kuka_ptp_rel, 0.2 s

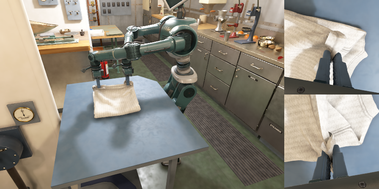R joints 87 -12 -106 73 -88 73 -109, 390 147 910, -1 3 -100, 24 -97 -4, 6. L joints 86 22 -104 58 -86 76 -130, 590 182 914, -1 3 -100, 24 -97 -3, 7. Torso joints 445. Base. Camera 335 1254 1490, -4 -85 -52, -100 4 0

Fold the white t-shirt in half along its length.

R: PTP_REL {A1 -0.77, A2 1.32, A3 -0.72, A4 0.94, A5 -0.74, A6 -1.11, A7 -0.12}
R: GRIP(6.5)
L: PTP_REL {A1 -1.06, A2 -1.75, A3 -0.18, A4 -1.91, A5 -0.29, A6 -0.51, A7 0.02}
L: GRIP(6.9)
